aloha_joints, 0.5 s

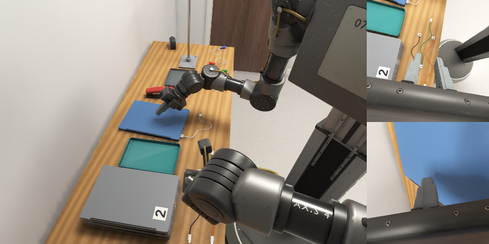R joints -11 2 61 105 -48 -47 -68, 339 -585 59, 63 -33 -71, -63 33 -71, 0. L joints 82 -3 -93 68 -66 29 -151, 453 -117 248, -45 -45 -77, -71 71 0, 26. Torso joints 840. Camera 696 115 794, -40 -57 -72, -82 58 0
[1.424, -0.047, -1.627, 1.182, -1.148, 0.507, -2.633, 0.24, -0.186, 0.033, 1.066, 1.831, -0.837, -0.821, -1.188, 0.00, 0.840]

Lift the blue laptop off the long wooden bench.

[1.424, -0.050, -1.629, 1.177, -1.148, 0.509, -2.634, 0.24, -0.177, 0.009, 1.054, 1.723, -0.724, -0.747, -1.334, 0.00, 0.840]
